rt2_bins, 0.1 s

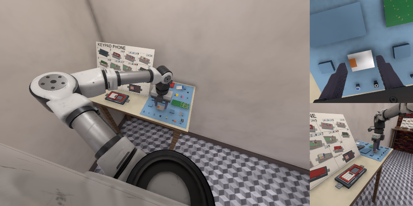R 638 90 33, 0 1 -100, -9 -100 -1, 52. Camera 244 20 531, 62 17 -77, 27 -96 0

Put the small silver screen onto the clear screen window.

0 128 128 126 128 128 128 135
